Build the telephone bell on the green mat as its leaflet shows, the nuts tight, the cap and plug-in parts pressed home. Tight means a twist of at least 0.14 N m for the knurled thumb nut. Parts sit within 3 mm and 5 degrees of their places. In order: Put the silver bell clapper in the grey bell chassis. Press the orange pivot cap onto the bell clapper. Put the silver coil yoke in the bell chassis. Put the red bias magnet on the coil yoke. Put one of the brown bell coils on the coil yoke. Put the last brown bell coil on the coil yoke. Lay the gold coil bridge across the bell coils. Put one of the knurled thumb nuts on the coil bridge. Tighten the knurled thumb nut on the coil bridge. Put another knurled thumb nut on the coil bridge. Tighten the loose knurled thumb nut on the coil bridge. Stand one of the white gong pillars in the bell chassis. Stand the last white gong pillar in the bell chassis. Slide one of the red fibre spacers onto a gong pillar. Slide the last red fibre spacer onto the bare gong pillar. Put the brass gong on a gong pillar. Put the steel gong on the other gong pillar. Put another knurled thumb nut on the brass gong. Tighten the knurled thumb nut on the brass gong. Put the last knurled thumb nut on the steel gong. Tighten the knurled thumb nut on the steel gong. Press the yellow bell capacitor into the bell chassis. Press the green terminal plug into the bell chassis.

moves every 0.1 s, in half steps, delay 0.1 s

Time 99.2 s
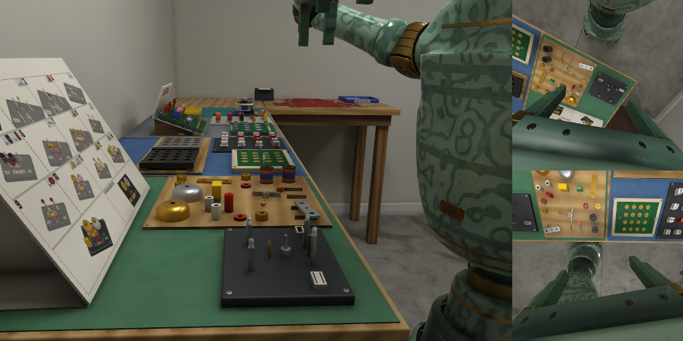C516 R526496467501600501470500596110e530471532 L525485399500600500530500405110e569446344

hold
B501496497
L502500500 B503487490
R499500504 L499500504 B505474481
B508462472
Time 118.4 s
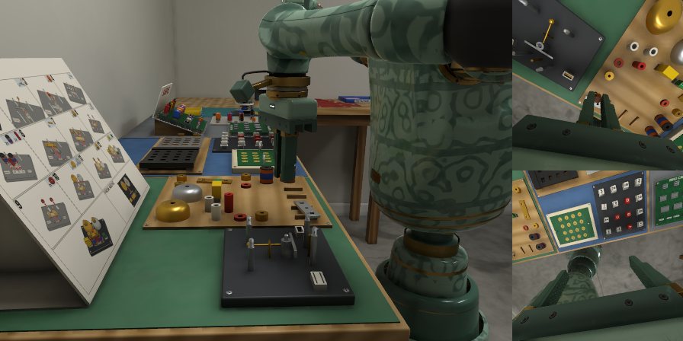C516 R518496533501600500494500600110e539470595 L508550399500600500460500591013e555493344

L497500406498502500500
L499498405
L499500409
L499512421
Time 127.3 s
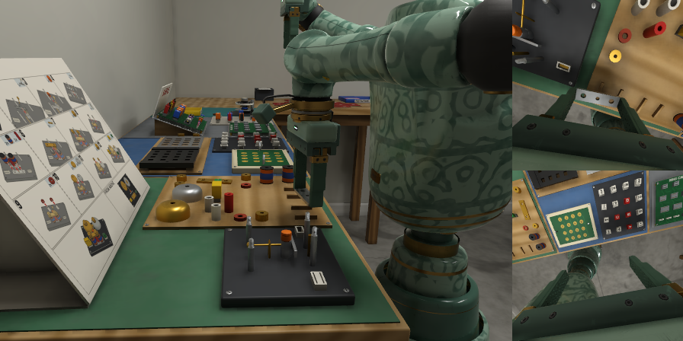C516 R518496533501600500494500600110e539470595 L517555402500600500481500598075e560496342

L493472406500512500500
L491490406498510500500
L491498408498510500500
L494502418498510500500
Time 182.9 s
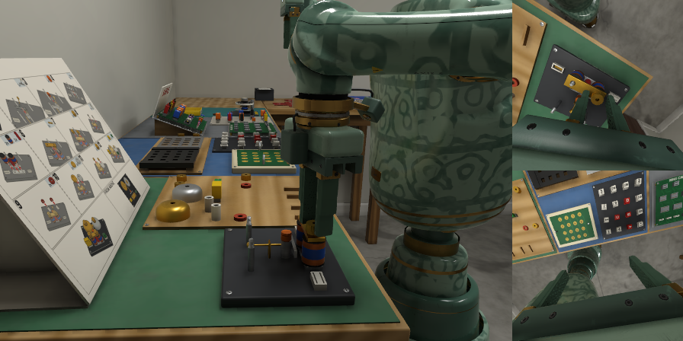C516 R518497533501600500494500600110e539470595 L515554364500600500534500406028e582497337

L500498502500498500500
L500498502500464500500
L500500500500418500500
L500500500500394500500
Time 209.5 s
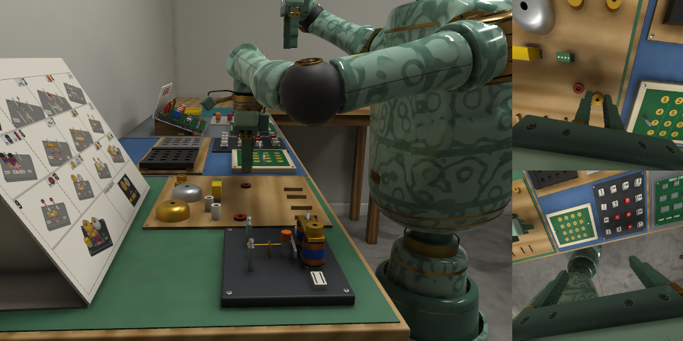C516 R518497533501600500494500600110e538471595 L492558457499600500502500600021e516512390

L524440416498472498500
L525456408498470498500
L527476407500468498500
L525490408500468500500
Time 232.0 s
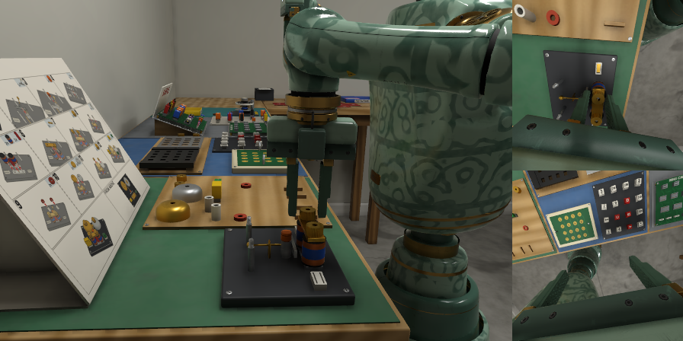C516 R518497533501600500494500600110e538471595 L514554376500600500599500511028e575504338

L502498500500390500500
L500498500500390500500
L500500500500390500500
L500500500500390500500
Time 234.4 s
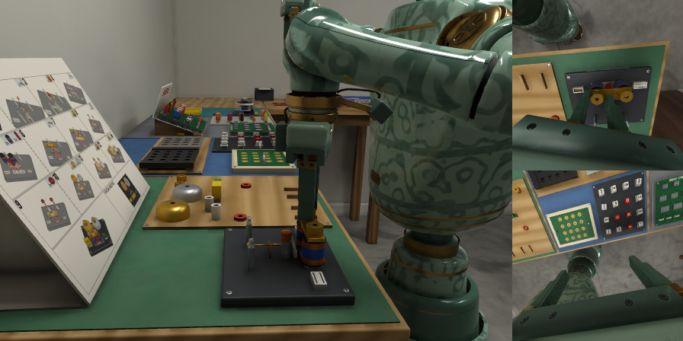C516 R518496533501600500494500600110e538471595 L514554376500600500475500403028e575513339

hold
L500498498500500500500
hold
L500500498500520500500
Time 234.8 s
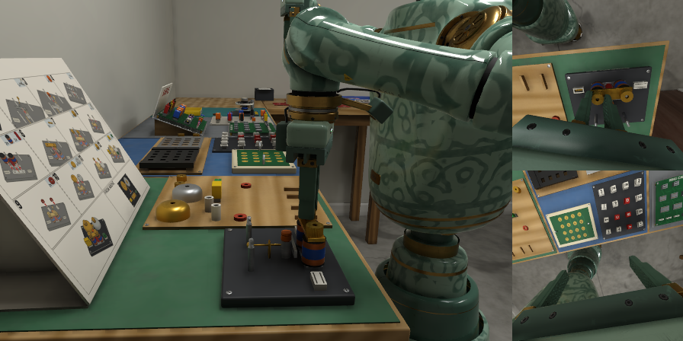C516 R518497533501600500494500600110e538471595 L514554377500600500474500403021e574513339

L500500498500564500500
L500500498500598500500
L500500498498610502500
L500500498498612502500
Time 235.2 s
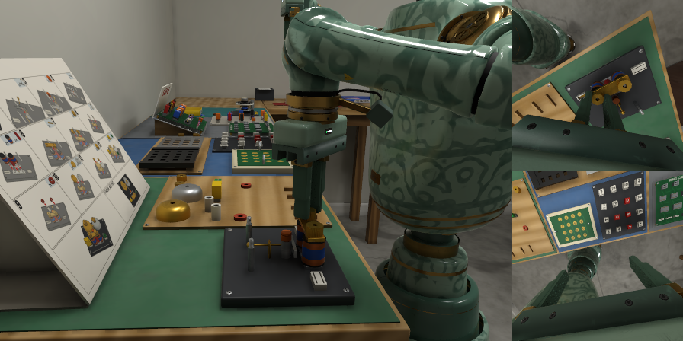C516 R518497533501600500494500600110e538471595 L514554377501600500430500428021e574511339

L500500498498612500500
L500500498500612500500
L500500498500610500500
L500500498498610500500
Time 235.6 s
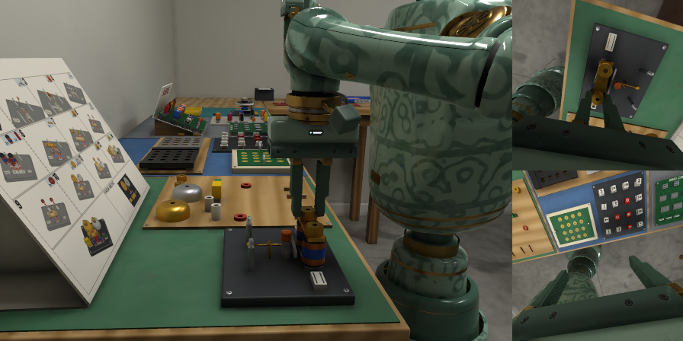C516 R518497533501600500494500600110e538471595 L514554377500600500400500504021e575508338

L500500498498610500500
L500500498500610500500
L500500498500610500500
L500500498500610500500
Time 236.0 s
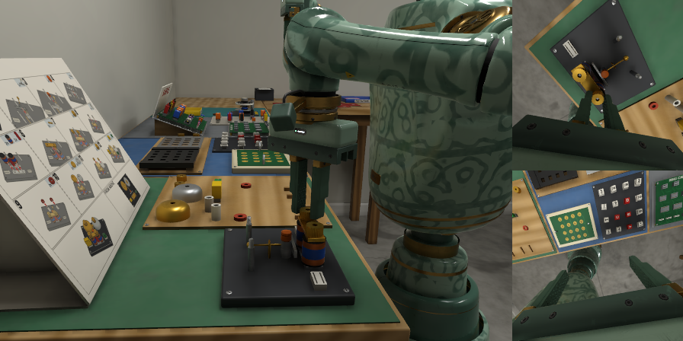C516 R518497533501600500494500600110e538471595 L514554377501600500435501576021e575507338

L500500498500610502500
L500500498500610502500
L500500498500610500500
L500500498500610500500
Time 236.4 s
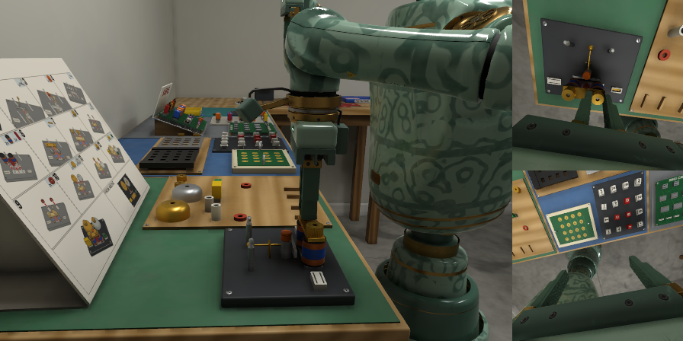C516 R518497533501600500494500600110e538471595 L514554377500600500522500598021e575505338

L500500498500610500500
L500500498500610502500
L500500498500610502500
L500500498498610500500
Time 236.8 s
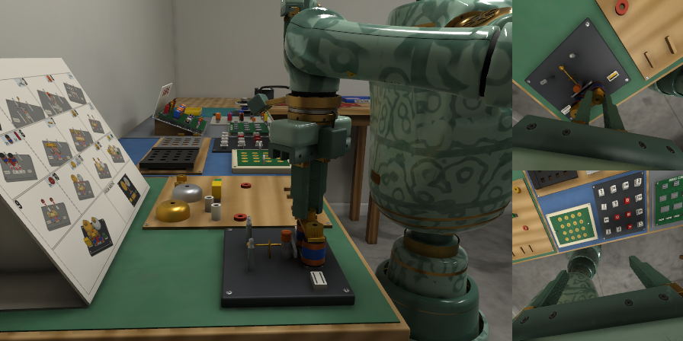C516 R518497533501600500494500600110e538471595 L514554377500600500587500550021e575504338

L500500498498610500500
L500500498500610500500
L500500498500610500500
L500500498500610500500
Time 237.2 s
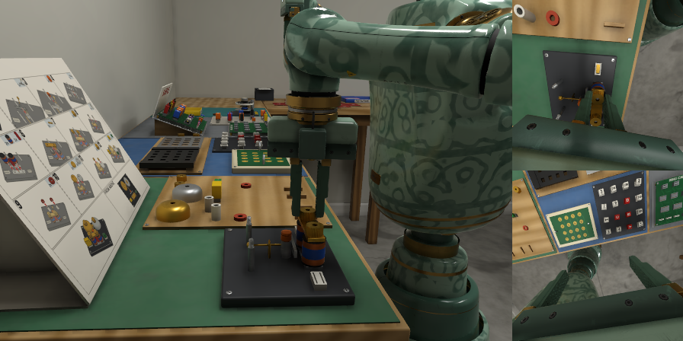C516 R518497533501600500494500600110e538471595 L514554377501600500598499480021e575504338

L500500498500610502500
L500500498500610502500
L500500498498610500500
L500500498498590500500
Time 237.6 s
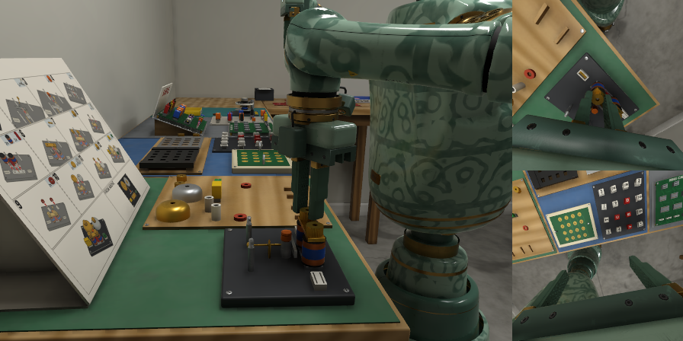C516 R518497533501600500494500600110e538471595 L514554377500600500551500414021e575503338

L500500498500546500500
L500500498500512500500
hold
hold
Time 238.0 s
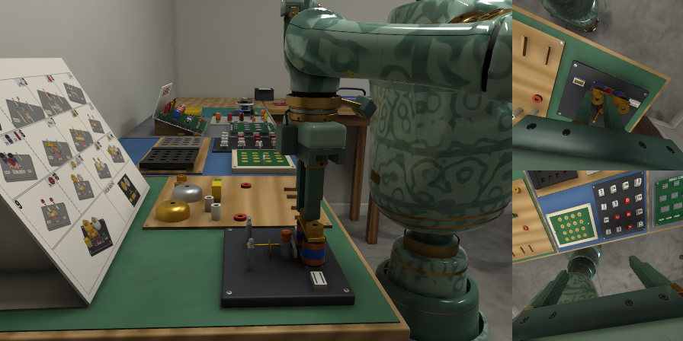C516 R518497533501600500494500600110e538471595 L514554377500600500523500403021e575502338

L500500498500500500510
L500500498500500500508
hold
hold
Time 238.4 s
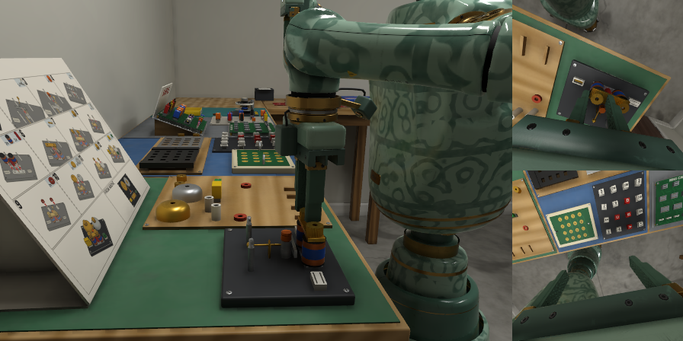C516 R518497533501600500494500600110e538471595 L514554376501600500522500403029e575502338

L500498502498478500500
L500498500498434500500
L500500500500402500500
L502500500502392502500
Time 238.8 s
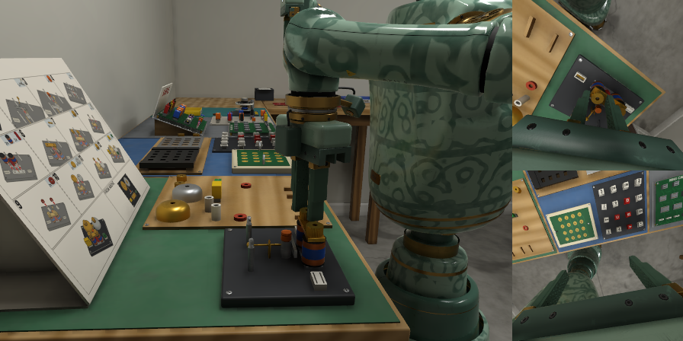C516 R518497533501600500494500600110e538471595 L514554376500600499552499415029e575503338

L502500500500390502500
L502498500500388500500
L500498502500388500500
L500500500500390500500
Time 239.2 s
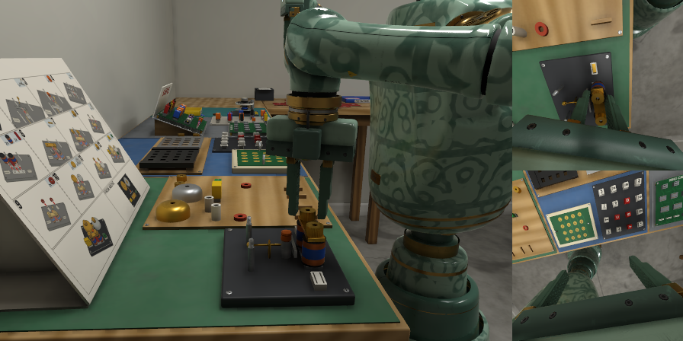C516 R518496533501600500494500600110e538471595 L514554376500600499598500481029e575504338

L500500500500390500500
L502500500500390500500
L500498500500390500500
L500500502500390500500
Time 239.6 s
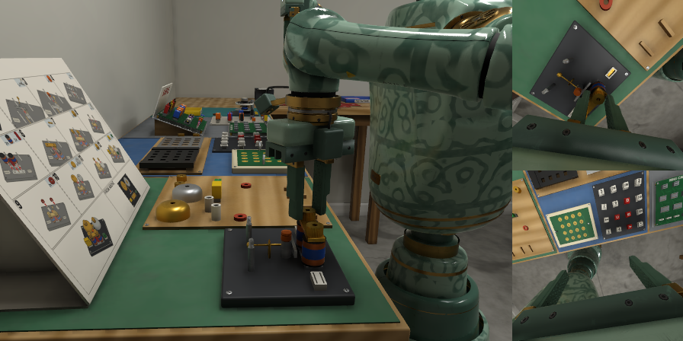C516 R518497533501600500494500600110e538471595 L514554376501600499580500560029e575505338

L500500502500390502500e500494500
L502500500500390502500
L502498500500390500500
L502498500500390500500
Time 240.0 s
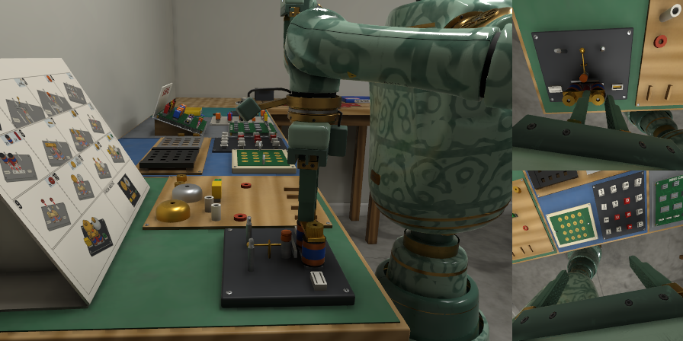C516 R518497533501600500494500600110e538471595 L514554376500600500511500599029e575504338

L500500500500390500500
L500500500500388500500
L500498500500390500500
L502498500500390500500
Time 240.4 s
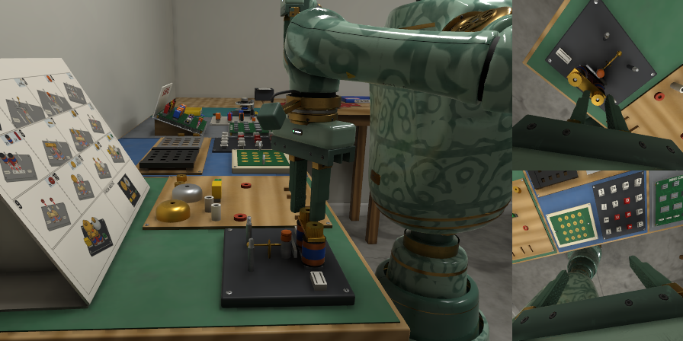C516 R518496533501600500494500600110e538471595 L514554376500600499434501575029e575506338

L502500500500390500500
L500500500500390500500
L500500500500410500500
L500500500500452500500
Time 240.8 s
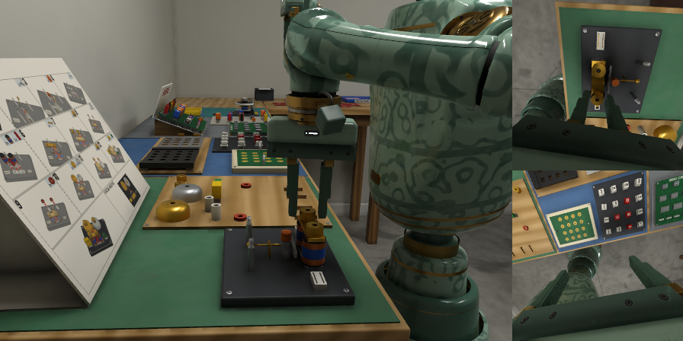C516 R518497533501600500494500600110e538471595 L514554376500600499400500497029e575508338

hold
L502498500
L502498500500502500471
hold
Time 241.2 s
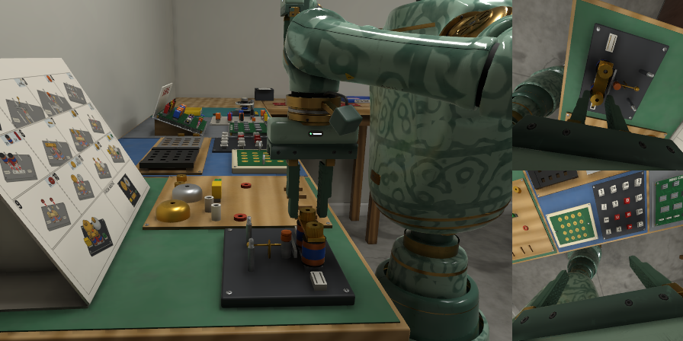C516 R518497533501600500494500600110e538471595 L514554376500600499400500492021e575508338

hold
hold
L500500500500520500500
L500500500500562500500
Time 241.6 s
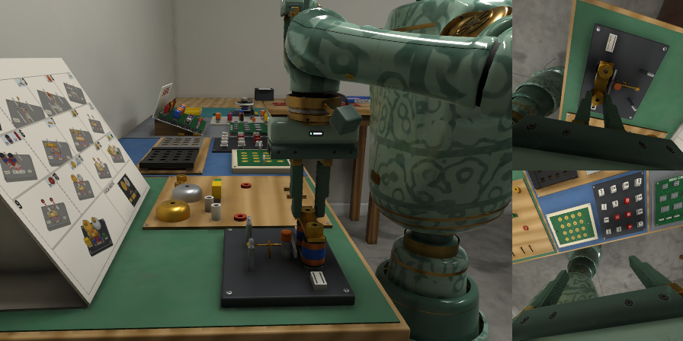C516 R518496533501600500494500600110e538471595 L514554376500600499400500494020e575508338

L500500500500596500500
L500500500500606500500
L500500500500608500500
L500500500500608500500
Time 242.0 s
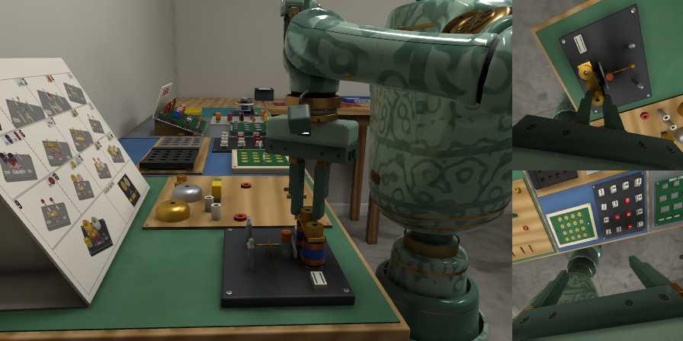C516 R518497533501600500494500600110e538471595 L514554376500600499426501567020e575506338

L502500500500608500500
L502500500500608500500
L502500500500608500500
L502500500500608500500
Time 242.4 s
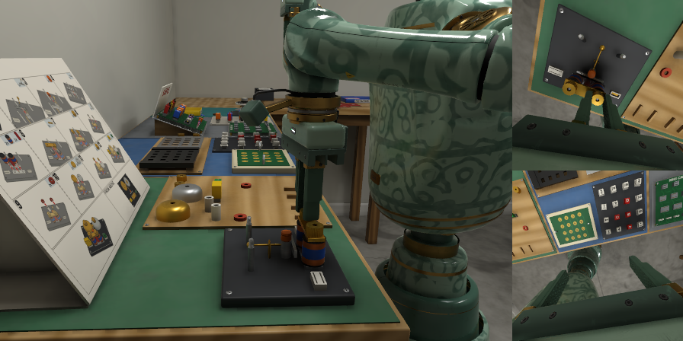C516 R518497533501600500494500600110e538471595 L514554377500600499487501599020e575505338

L502500498500608500500
L502500498500608500500
L502500498500608500500
L502500498500608500500
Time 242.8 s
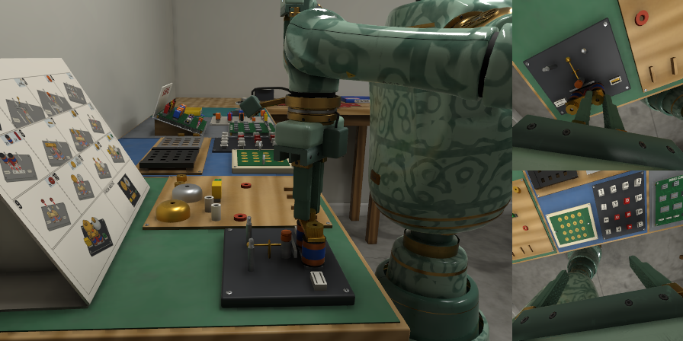C516 R518497533501600500494500600110e538471595 L514554377500600500571500571020e575504338

L502500498500608500500
L501500496500606500500
L501500496500606500500
L499500496500608500500
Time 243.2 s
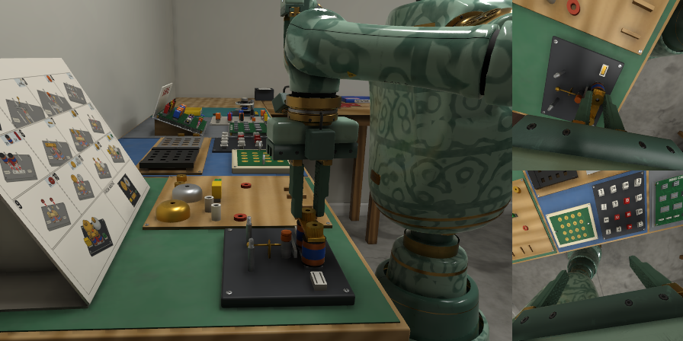C516 R518497533501600500494500600110e538471595 L514554377500600500600500508020e575504338

L499500496498600500500
L499500496498582500500
L499500496498564500500
L499500496500546500500
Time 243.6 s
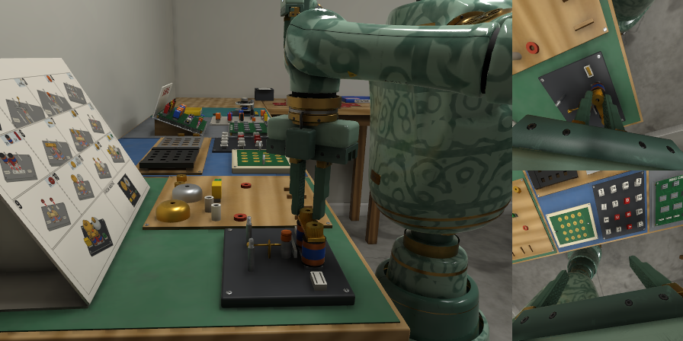C516 R518497533501600500494500600110e538471595 L514554377500600500579500439020e575503338

L499500496500534500500
L497500496498528500500
L497500496498524502500
L497500496498520502500
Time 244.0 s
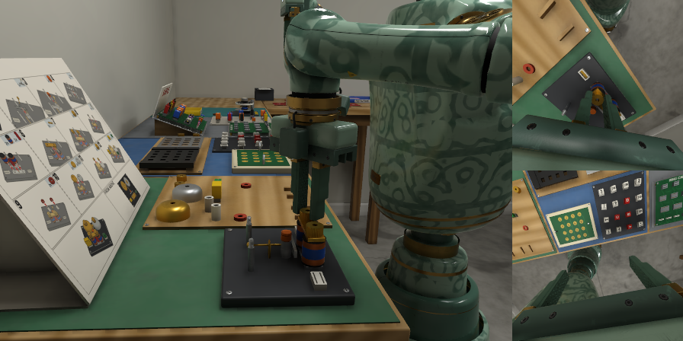C516 R518496533501600500494500600110e538471595 L514554377501600500563500423020e575503338

L497500496498514500500
hold
hold
L497500496500510502500
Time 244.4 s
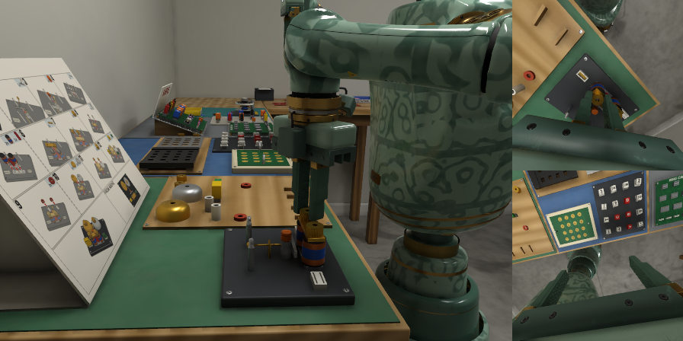C516 R518496533501600500494500600110e538471595 L514554377501600500559499419020e575503338

L497500496500518502500
L497500496498514502500
hold
hold
